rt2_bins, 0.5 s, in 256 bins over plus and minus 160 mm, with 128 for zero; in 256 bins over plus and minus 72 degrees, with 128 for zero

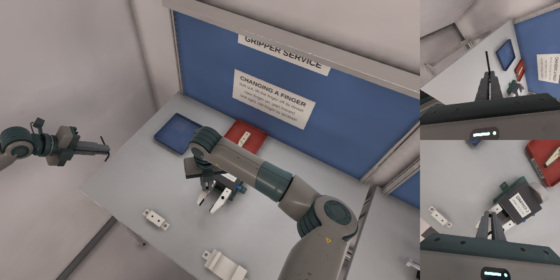R 600 -94 76, 0 1 -100, 37 -93 -1, 9. L 630 278 135, 50 -50 -71, 50 -50 71, 5. Base. Camera 214 -200 906, 57 14 -81, 22 -97 -1

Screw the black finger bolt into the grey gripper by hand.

0 128 128 128 128 128 22 254 128 128 128 128 128 128 255 128 128 128
